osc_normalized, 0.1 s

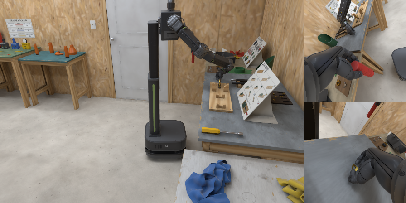R 468 -171 878, -14 -3 -99, -21 98 0, 10, tips 15 23 91, 14 55 92, 5 37 62, -8 34 55, -18 33 51. L 301 241 1029, 0 0 -100, -50 86 0, 22, tips 12 -19 105, 19 -54 105, 5 -54 105, -8 -36 47, -18 -35 43. Base. Camera -52 -2069 1595, -3 90 -43, 100 3 -3

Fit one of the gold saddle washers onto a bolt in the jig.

[0.000, 0.000, 0.000, 0.000, 0.000, 0.000, 0.84, 0.000, 0.000, 0.000, 0.003, -0.007, 0.000, 0.000, 0.000, 0.000, 0.000, 0.000, 0.000, 0.000, 0.000, 0.000, 0.000, 0.000, 0.000, 0.000, 0.000, 0.000, 0.81, 0.000, 0.000, 0.000, 0.000, 0.000, 0.000, 0.000, 0.000, 0.000, 0.000, 0.000, 0.000, 0.000, 0.000, 0.000, 0.000, 0.000, 0.000]
